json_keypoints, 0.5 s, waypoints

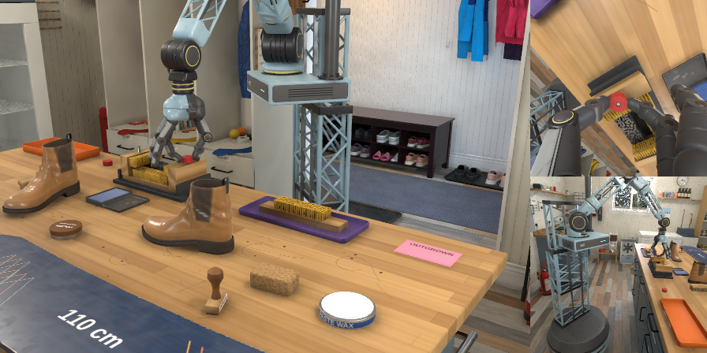R 495 525 118, 0 -1 -100, 100 8 0, 26, tips 0 -26 176, 30 95 176, 0 23 178, -30 95 177. Base. Camera 648 2029 530, -23 -92 -31, -97 25 -1
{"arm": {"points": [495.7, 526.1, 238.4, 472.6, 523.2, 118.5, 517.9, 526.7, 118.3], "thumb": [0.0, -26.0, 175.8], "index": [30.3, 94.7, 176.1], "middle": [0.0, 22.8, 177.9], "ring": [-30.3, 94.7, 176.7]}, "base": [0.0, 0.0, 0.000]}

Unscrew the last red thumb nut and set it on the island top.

{"arm": {"points": [493.9, 525.5, 240.4, 486.3, 511.9, 120.4, 500.3, 539.0, 120.4], "thumb": [0.0, -12.0, 170.9], "index": [30.3, 94.5, 176.2], "middle": [0.0, 0.7, 169.8], "ring": [-30.3, 94.5, 176.8]}}
